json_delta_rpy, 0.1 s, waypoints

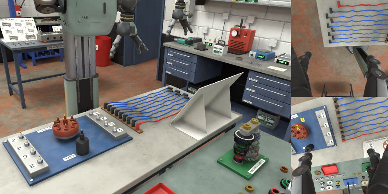R 487 5 384, 0 0 -100, 0 100 0, 126, tips 0 -76 145, 23 102 129, 0 74 147, -23 102 129. L 321 462 424, 0 0 -100, 3 -100 0, 126, tips 0 76 145, 23 -101 130, 0 -74 147, -23 -101 130. Base. Camera 1455 -568 672, -74 53 -41, 56 82 6

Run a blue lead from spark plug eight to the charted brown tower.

{"right": {"position": {"x": 0.3, "y": -1.0, "z": 0.0}, "rotation": {"roll": 0.1, "pitch": -0.1, "yaw": 0.0}, "thumb": {"thumb_x": 0.0, "thumb_y": 0.3, "thumb_z": 0.1}, "index": {"index_x": 0.0, "index_y": 0.4, "index_z": -0.2}, "ring": {"ring_x": 0.0, "ring_y": 0.4, "ring_z": -0.2}}, "left": {"position": {"x": -1.0, "y": 0.8, "z": -1.4}, "rotation": {"roll": 0.0, "pitch": 0.0, "yaw": 2.2}, "thumb": {"thumb_x": 0.0, "thumb_y": 0.2, "thumb_z": -0.1}, "index": {"index_x": 0.0, "index_y": -0.9, "index_z": -0.7}, "ring": {"ring_x": 0.0, "ring_y": -0.9, "ring_z": -0.7}}, "base": {"forward": -0.7, "left": 0.1, "turn_left": 0.0}}
